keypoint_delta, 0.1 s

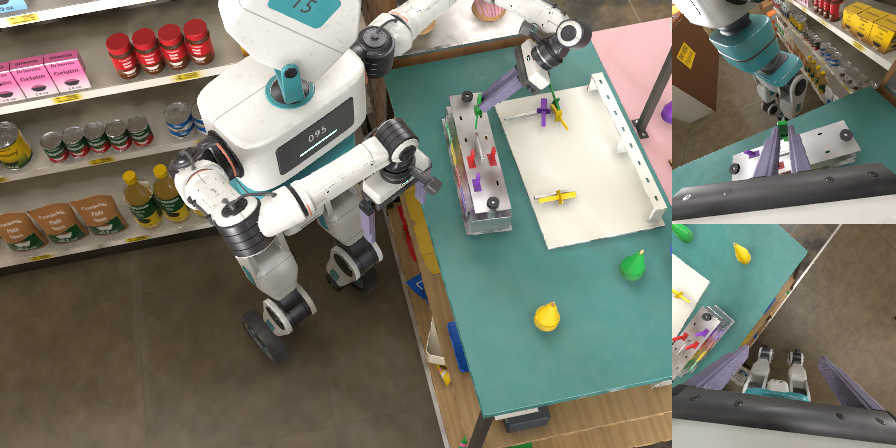R 42 1361 808, 0 100 0, -76 0 -64, 128. L 268 1475 1182, -69 71 -12, 1 18 98, 15. Base. Camera 1728, -5 86 50, 100 6 0

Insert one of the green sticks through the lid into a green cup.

R500500500500500500500500500 L485514542494495506500506517 B500500500
